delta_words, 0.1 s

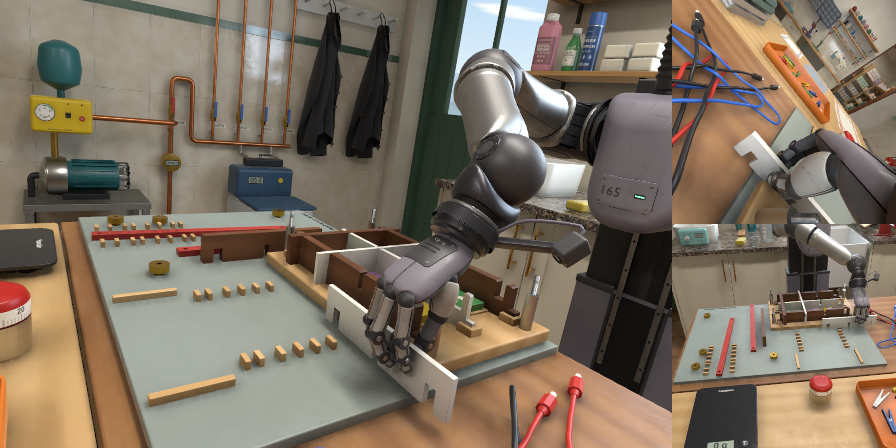R 95 217 376, 0 100 0, -86 0 -51, 6, tips 12 32 104, 18 47 105, 4 55 105, -11 49 102. Base. Camera 261, 3 25 97, 99 -12 0

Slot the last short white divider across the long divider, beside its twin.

R up 4 close 6t500504499i499495499m500499500r500500500 B500500500
